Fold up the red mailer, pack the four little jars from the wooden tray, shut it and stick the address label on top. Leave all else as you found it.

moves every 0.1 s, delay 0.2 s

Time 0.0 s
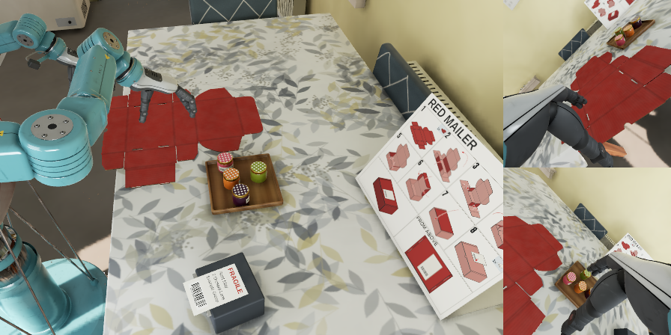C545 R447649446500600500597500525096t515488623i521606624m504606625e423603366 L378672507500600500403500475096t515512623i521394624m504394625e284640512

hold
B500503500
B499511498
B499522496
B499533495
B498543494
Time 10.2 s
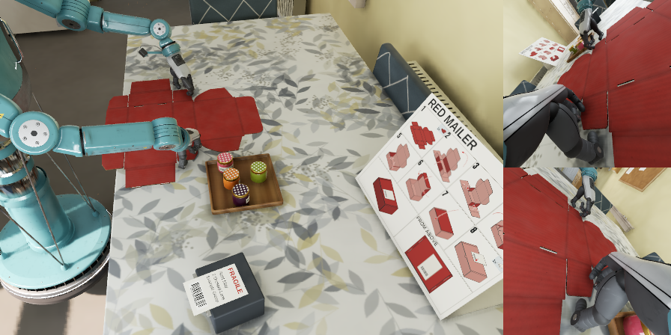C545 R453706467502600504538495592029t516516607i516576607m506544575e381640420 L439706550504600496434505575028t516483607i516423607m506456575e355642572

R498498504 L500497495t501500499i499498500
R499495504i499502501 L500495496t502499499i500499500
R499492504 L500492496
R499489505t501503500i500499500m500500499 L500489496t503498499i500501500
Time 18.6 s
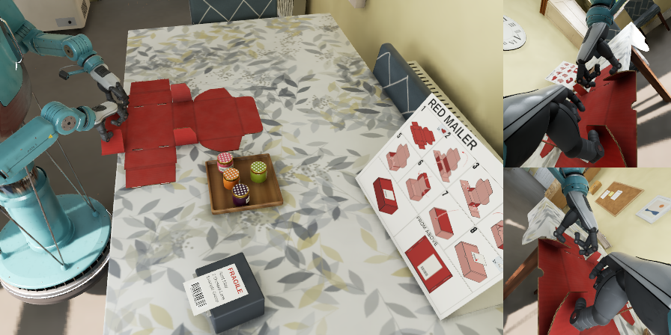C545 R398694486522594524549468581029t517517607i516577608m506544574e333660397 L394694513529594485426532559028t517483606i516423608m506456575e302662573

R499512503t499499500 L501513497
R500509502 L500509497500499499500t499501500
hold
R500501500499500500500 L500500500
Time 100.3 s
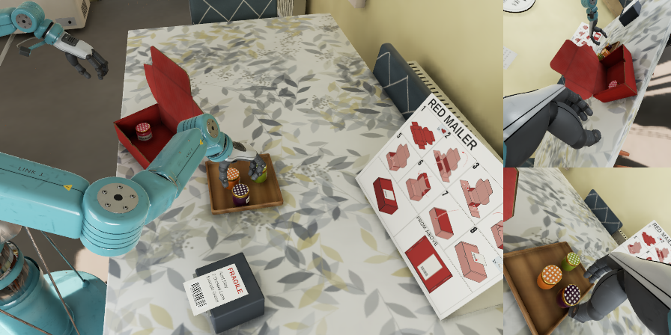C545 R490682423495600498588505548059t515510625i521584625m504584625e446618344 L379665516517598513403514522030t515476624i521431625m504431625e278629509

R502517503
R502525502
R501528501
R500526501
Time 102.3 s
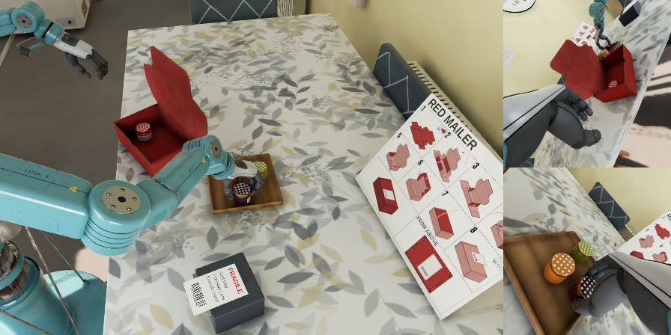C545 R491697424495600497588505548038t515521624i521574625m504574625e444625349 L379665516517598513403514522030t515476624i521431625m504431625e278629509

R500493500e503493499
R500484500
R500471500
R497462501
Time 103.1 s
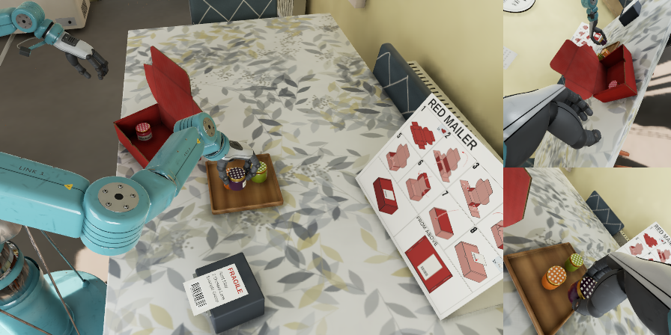C545 R487680424496600497587505549038t515521624i522574625m504574625e446618345 L379665516517598513403514522030t515476624i521431625m504431625e278629509

R439492517500493500500e500503505
R441494524500494500500e501505518
R448497534500496501500e499509533
R455499543500497501500e496512545
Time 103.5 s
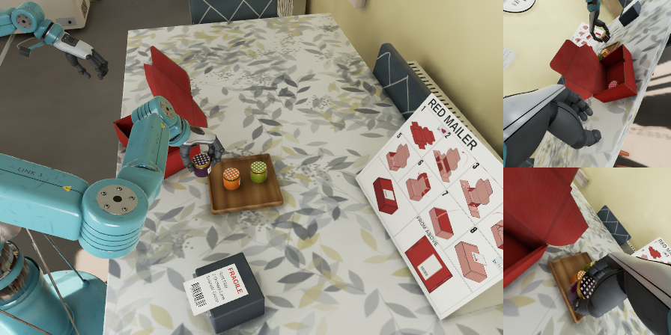C545 R463675431496600497582505558038t515521624i522574625m504574625e446618344 L379665516517598513403514522030t515476624i521431625m504431625e278629509

R459501548e492512553
R461502551499499500500e488510556
R463501552500498500500e484508557
R463501552e480506554
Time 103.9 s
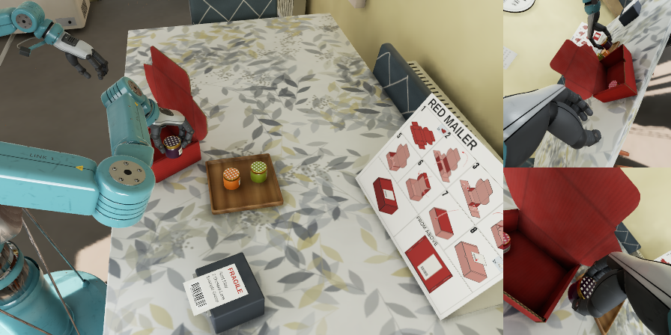C545 R444675449496600497580506560038t515521624i522574625m504574625e445622361 L379665516517598513403514522030t515476624i521431625m504431625e278629509

R464502549e476503551
R467501545500499500500e474501547
R475501534e479500534
R484501522e486500521
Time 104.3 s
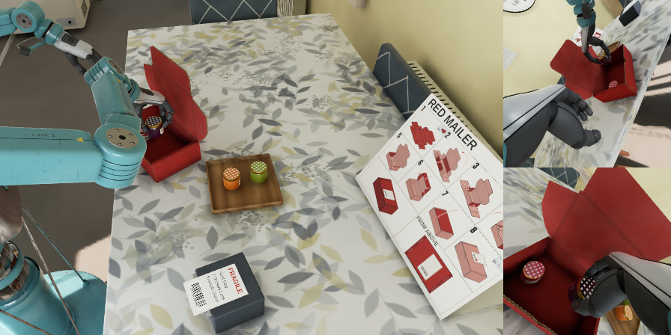C545 R429675471496600496578506562038t515521624i522574625m504574625e436625384 L379665516517598513403514522030t515476624i521431625m504431625e278629509

R493500510e493499509
R498499503
hold
R500500500
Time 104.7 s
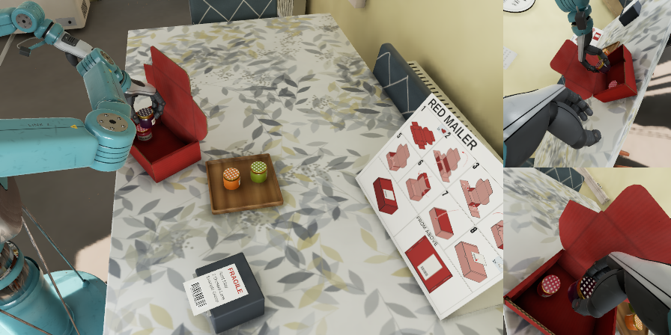C545 R423676479496600496578506562038t515521624i522574625m504574625e429625395 L379665516517598513403514522030t515476624i521431625m504431625e278629509

R500501500501500500500
R500508500 L500500500
R500517500
R499529501
R499537501
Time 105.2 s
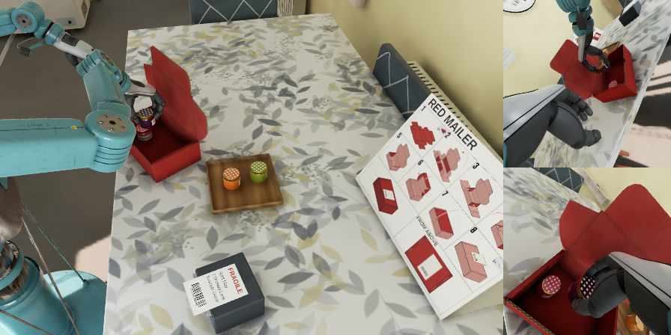C545 R423677479496600497578505562038t515521624i522574625m504574625e429625395 L379665516517598513403514522030t515476624i521431625m504431625e278629509

R500537500
R500532500e492511500
R500522500e495506501
R500513500t500514497i499490498m501495499
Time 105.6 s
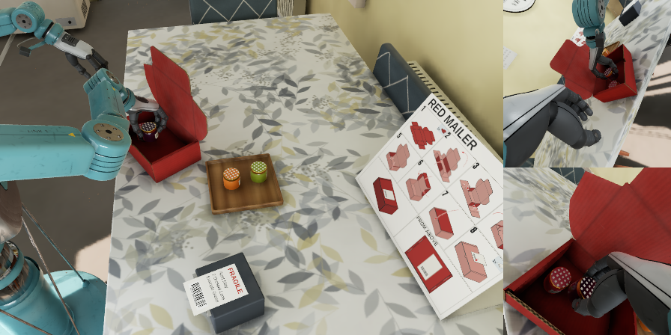C545 R423691479496600496578506562038t515521624i522573625m504574625e425631395 L379665516517598513403514522030t515476624i521431625m504431625e278629509

R500505500t500505500i500497500m500498500
Rt500499500i500501500m500501500
Rt500499500i500501500m500501500
Rt500499500i500502500m500502500
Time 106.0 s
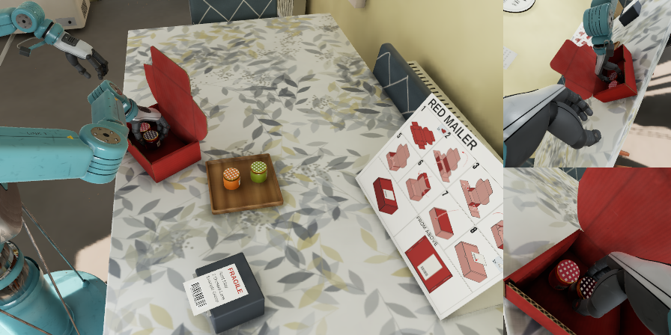C545 R423698479496600497578505562039t515520624i521574625m504574625e423633395 L379665516517598513403514522030t515476624i521431625m504431625e278629509

Rt500498500i500502500m500503500
Rt500494500i500506500m500506500
Rt500495500i500505500m500505500
Ri500503500m500502500
hold
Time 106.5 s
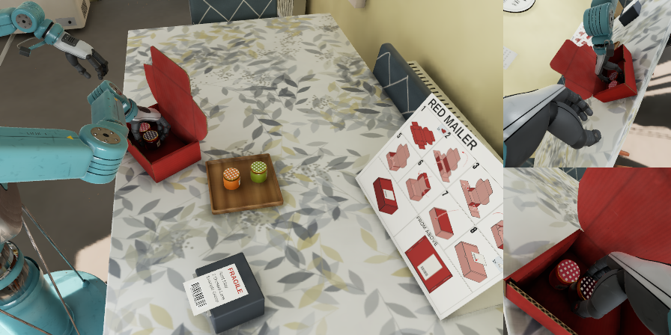C545 R422698479496600497578505562048t515515625i522579625m504579625e423633395 L379665516517598513403514522030t515476624i521431625m504431625e278629509

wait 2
R500494500
R500486500
R501473499
R503462496t500498500i500502500m500503500
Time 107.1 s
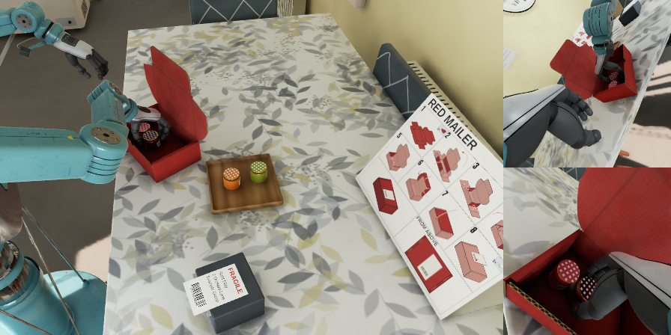C545 R422697479496600497578505562052t515513625i522580625m504580625e423633395 L379665516517598513403514522030t515476624i521431625m504431625e278629509

R509460488t500496500i500504500m500504500
R517466476e525485478
R527478462e530488463
R535488451e530492450
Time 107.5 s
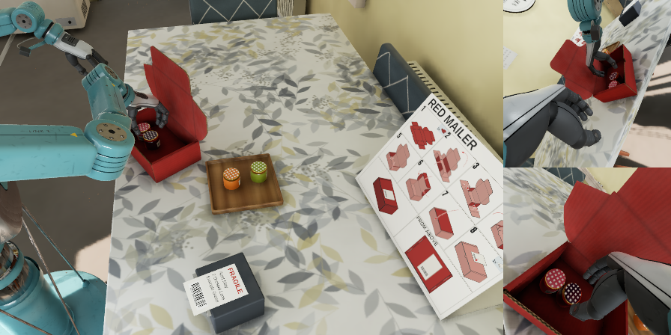C545 R424683477496600497578505562055t515512625i522582625m504582625e429629392 L379665516517598513403514522030t515476624i521431625m504431625e278629509

R540494445e527494441
R541496443500500500500e522491438
R541496444e516488438
R542496447e510486442
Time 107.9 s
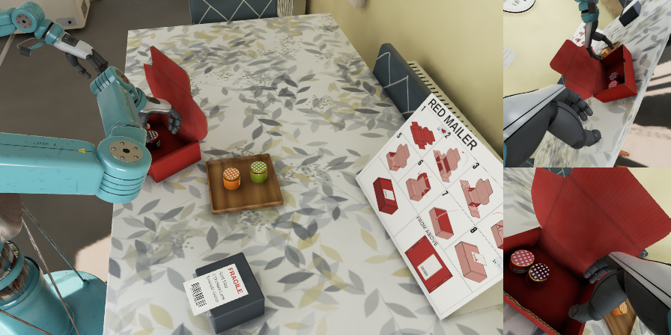C545 R438676458496600497578505562059t515510625i522584625m504584625e441625373 L379665516517598513403514522030t515476624i521431625m504431625e278629509

R545500459e506487456
R548503475e503489474
R553505494e503492496
R556507509
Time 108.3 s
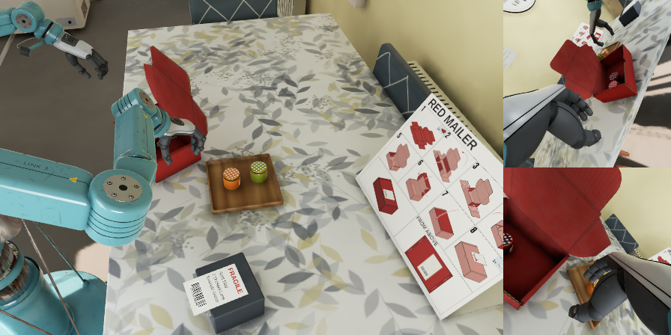C545 R456675436496600498578505562059t515510625i522584625m504584625e446619349 L379665516517598513403514522030t515476624i521431625m504431625e278629509

R557510517
R557510519
R554509518
R549509516
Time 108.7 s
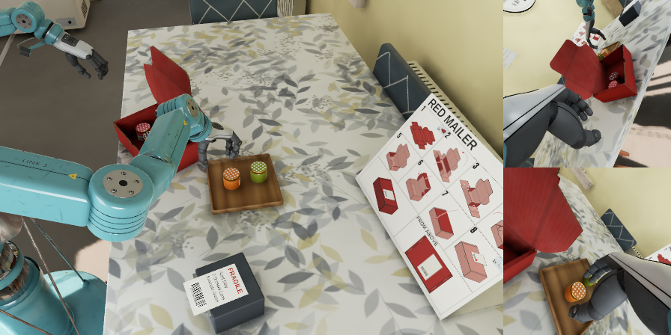C545 R479678437495600497578506562059t515510625i522584625m504584625e447617352 L379665516517598513403514522030t515476624i521431625m504431625e278629509

R538507513
R525505509
R512502505
hold
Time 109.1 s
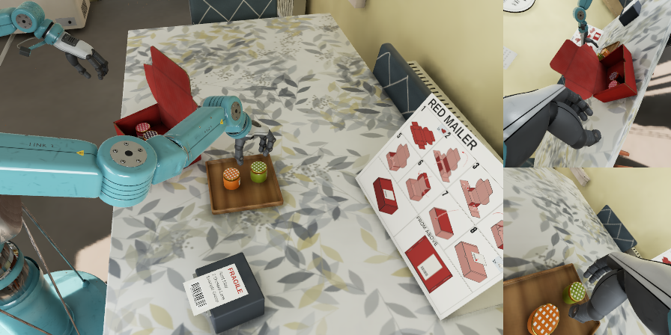C545 R500681443495600497578506562059t515510625i522584625m504584625e445617369 L379665516517598513403514522030t515476624i521431625m504431625e278629509

R500500501
hold
R500502501
R500508500
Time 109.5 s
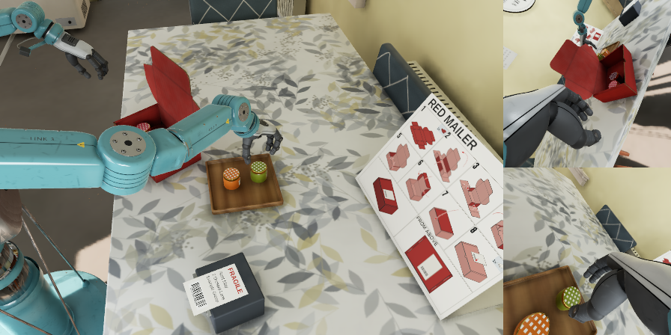C545 R503682445496600497578505562059t515510625i522584625m504584625e444617374 L379665516517598513403514522030t515476624i521431625m504431625e278629509

R499516500500501500500
R500524499
R500528499
R500526500499500500500
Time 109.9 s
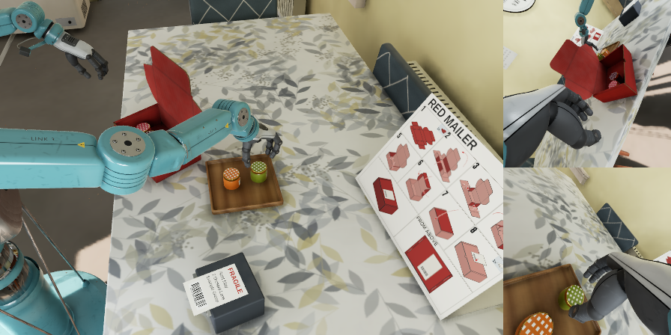C545 R503686445496600497579505562059t515510625i522584625m504584625e443619375 L379665516517598513403514522030t515476624i521431625m504431625e278629509

R500520500
R499512500
R500505500
hold
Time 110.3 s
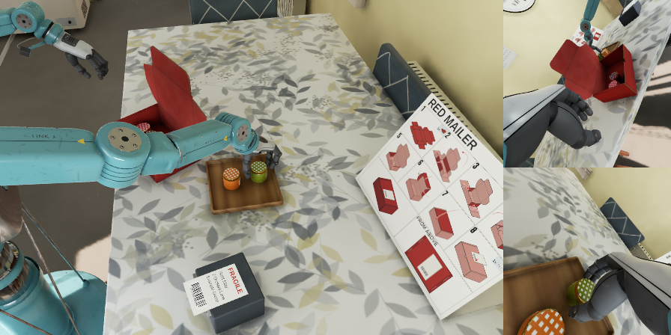C545 R503696445496600496579506562059t515510625i522584625m504584625e439622382 L379665516517598513403514522030t515476624i521431625m504431625e278629509

Rt500503500i499498500m500498500
Rt500508500i499492500m500492500
Rt500512500i500488500m500488500
Rt500511500i500488500m500489500
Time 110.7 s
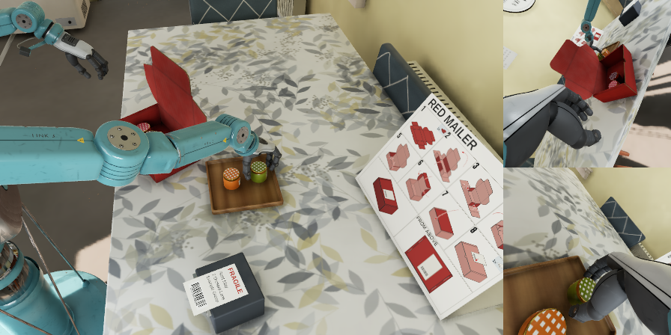C545 R503697445496600496579505562057t515511625i521583625m504583625e438623384 L379665516517598513403514522030t515476624i521431625m504431625e278629509

Rt500504500i500498500m500499500
Rt501508498i500497499m500501499
Rt501516496i500493498m501499498
Rt501517496i500490498m501496499
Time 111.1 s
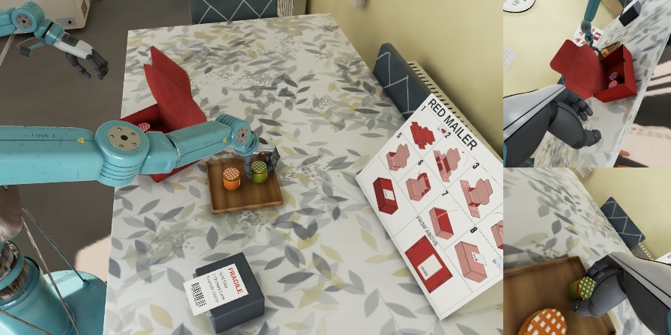C545 R503697445496600496579505562041t515518625i521575626m504574625e438623384 L379665516517598513403514522030t515476624i521431625m504431625e278629509

Rt501518496i499486497m500492499
hold
Ri499485497m500492498
hold
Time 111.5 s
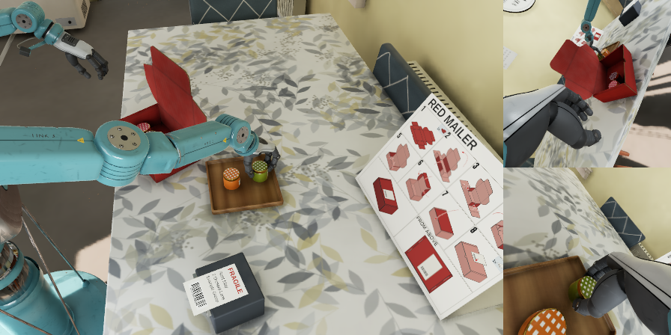C545 R503697445496600496579505562038t515522624i521575625m504574625e438623384 L379665516517598513403514522030t515476624i521431625m504431625e278629509

Ri500486497
R500499500
R500493500
R500485500
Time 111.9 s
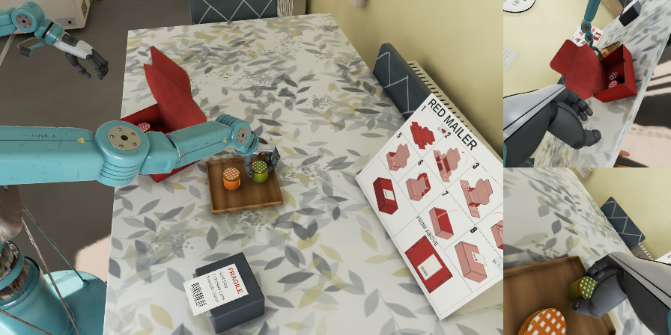C545 R503697445496600496579505562038t515521624i522574625m504574625e438623384 L379665516517598513403514522030t515476624i521431625m504431625e278629509

R500472500
R497462499e517484473
R486462496e517484464
R473469491e514489458
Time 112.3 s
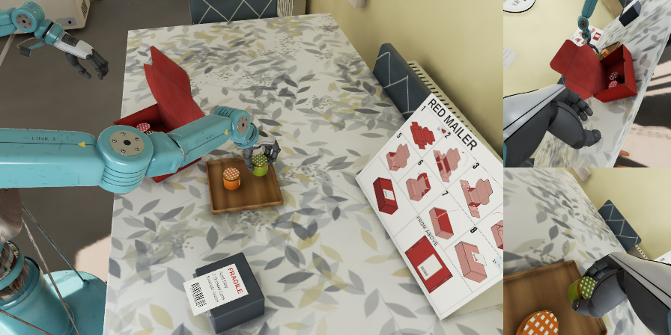C545 R503688445496600496579505562038t515521624i522574625m504574625e441621378 L379665516517598513403514522030t515476624i521431625m504431625e278629509

R457479487e509495455
R445487484e505499456
R437493481e501501460
R434495481e499502466
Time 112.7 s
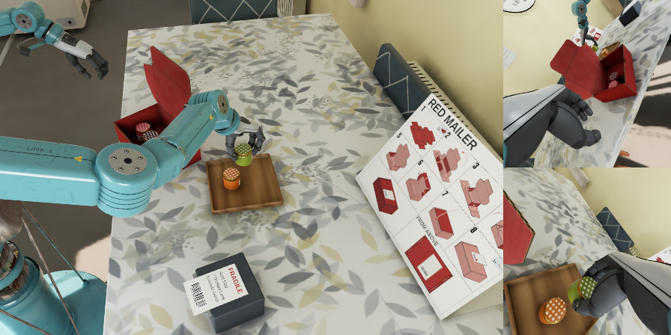C545 R489677440497600496579505561038t515521624i522574625m504574625e447616361 L379665516517598513403514522030t515476624i521431625m504431625e278629509

R436495488e498504480
R441497499e497507497
R449499519e497510520
R455501537e495512540
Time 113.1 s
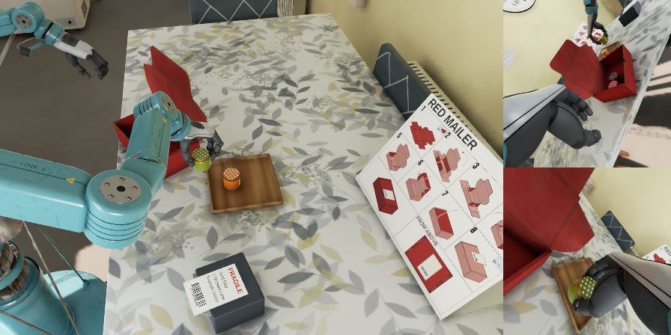C545 R463674434497600497579505561038t515521624i522574625m504574625e447617347 L379665516517598513403514522030t515476624i521431625m504431625e278629509

R459502548e492512552
R462502552e488510557
R464502551e484508556
R467502548t503518496e481506552
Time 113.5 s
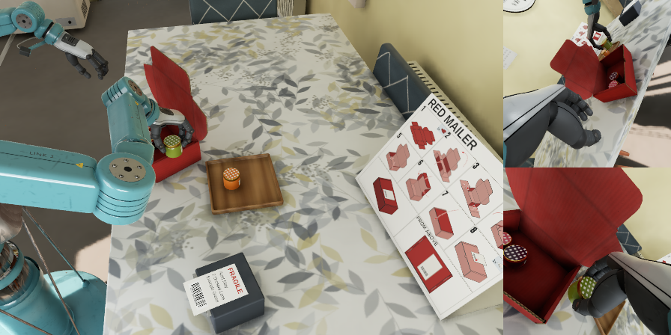C545 R444675450496600496579506561038t515521624i522574625m504574625e445621361 L379665516517598513403514522030t515476624i521431625m504431625e278629509

R474501538e482503540
R482501526e486502526
R491500513e493501513
Re498501504
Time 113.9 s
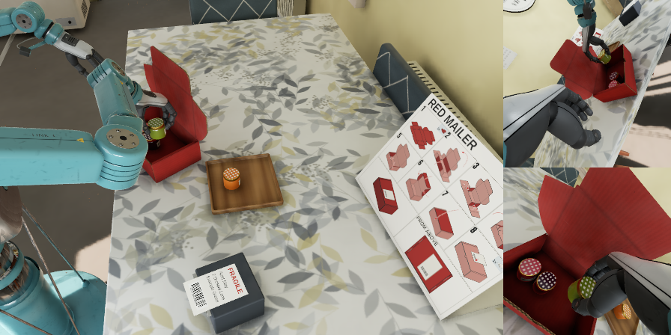C545 R432676468496600496579506561038t516521624i522574625m504573625e437624383 L379665516517598513403514522030t515476624i521431625m504431625e278629509

hold
R500499500501500500500
hold
R500500500
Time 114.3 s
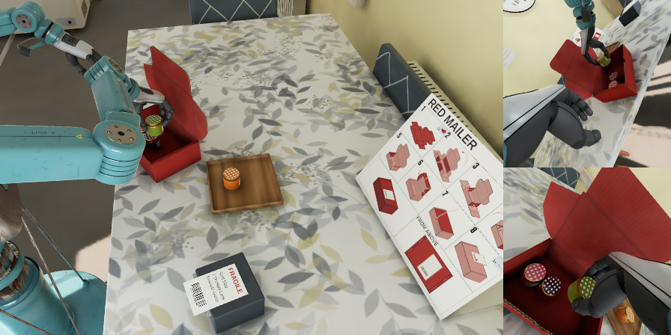C545 R430676470496600496579505562038t516521624i522574625m504573625e435624386 L379665516517598513403514522030t515476624i521431625m504431625e278629509

R501507499
R501515498
R500526498
R500535499
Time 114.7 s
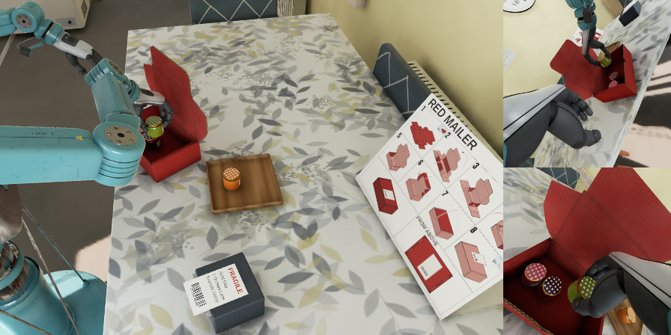C545 R430678470496600497579505562038t516521624i522574625m504573625e435625386 L379665516517598513403514522030t515476624i521431625m504431625e278629509

R500537500t500518496
R500534500e492511501
R500524500
R500514500t501516497i499489498m500495499
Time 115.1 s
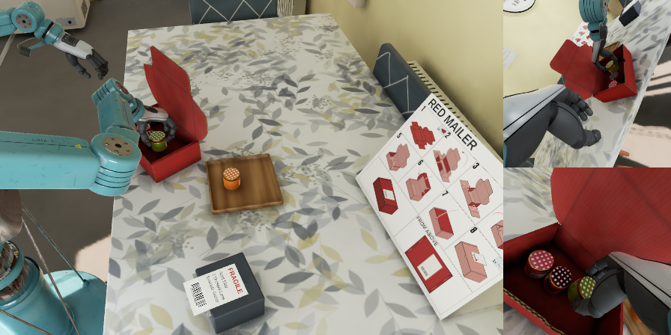C545 R430692470496600497579505561038t516521624i522574625m504573625e432631385 L379665516517598513403514522030t515476624i521431625m504431625e278629509

R500506500t501507499i499495499m500498499
Rt501500500i500501500m500501500
R500500500t500499500
Rt500499500i500502500m500502500
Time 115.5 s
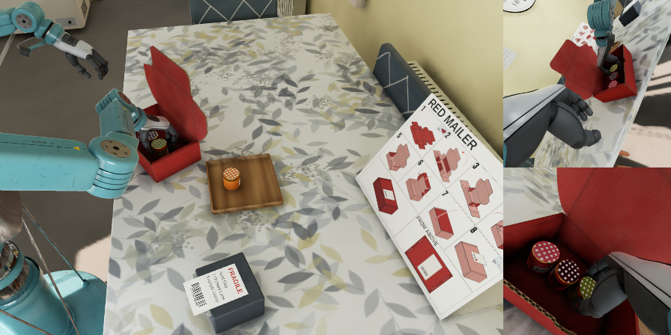C545 R430698470496600497579505562039t515520624i521574625m504574625e430633386 L379665516517598513403514522030t515476624i521431625m504431625e278629509

Rt500498500i500502500m500502500
Rt500495500i500505500m500505500
Rt500494500
Rt500496500
hold
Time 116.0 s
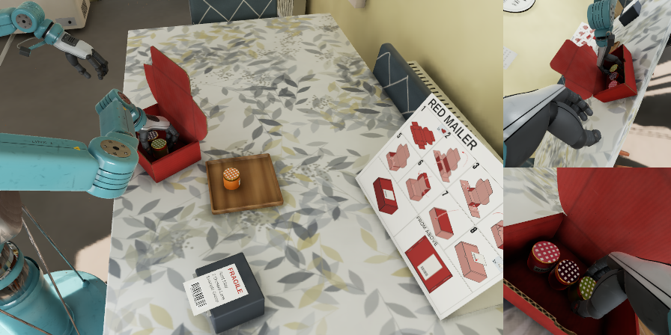C545 R430698470496600497579505562047t516516624i522578625m504578625e430633386 L379665516517598513403514522030t515476624i521431625m504431625e278629509

Ri499500500
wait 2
R500494500
R500486500
R500474500
R502464497t500497500i500503500m500503500
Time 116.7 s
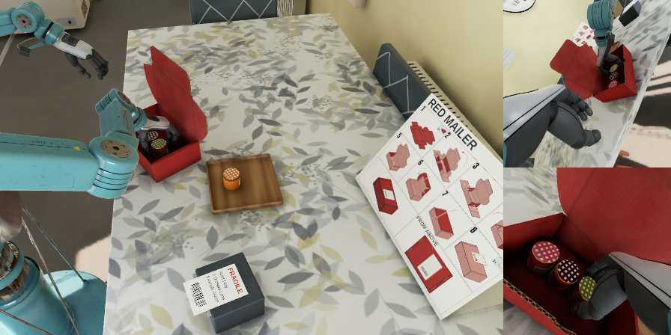C545 R430697470496600497579505561052t516513624i521580625m504580625e430633386 L379665516517598513403514522030t515476624i521431625m504431625e278629509

R507461489t500496500i500504500m500504500e517482490
R515465479
R525475465
R533486453500501500500
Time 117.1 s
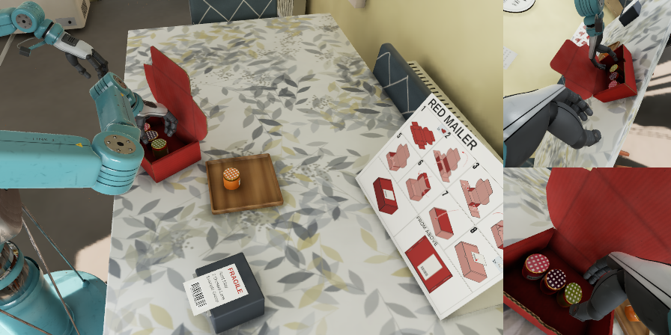C545 R431683468496600497579505562056t516511624i521582625m504582625e435628383 L379665516517598513403514522030t515476624i521431625m504431625e278629509

R537492446500502500500e519489444
R539495446e515485443
R541497453499502500500
R543500462499503500500
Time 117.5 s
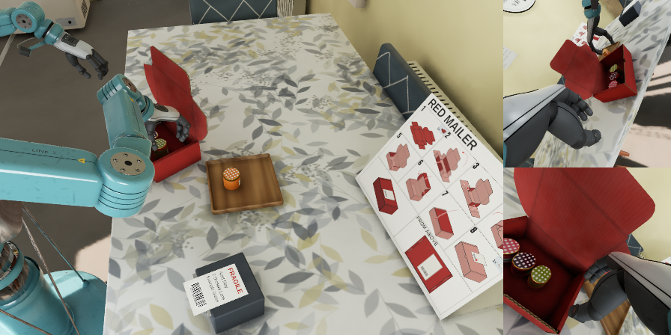C545 R444676449496600498580504560059t515510624i521584625m504584625e444623364 L379665516517598513403514522030t515476624i521431625m504431625e278629509

R547506480500505501500
R551510497500507500500
R550513508500507500500
R546513512500507500500
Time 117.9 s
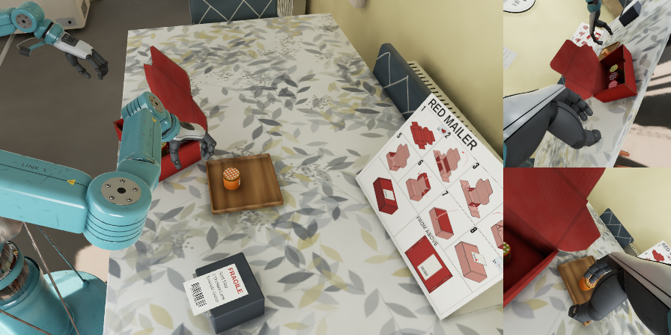C545 R463676434496600497582505557059t515510624i521584625m504584625e446618347 L379665516517598513403514522030t515476624i521431625m504431625e278629509

R535510511500505499500e500499522
R523506508500503499500
R511503504500502499500
hold
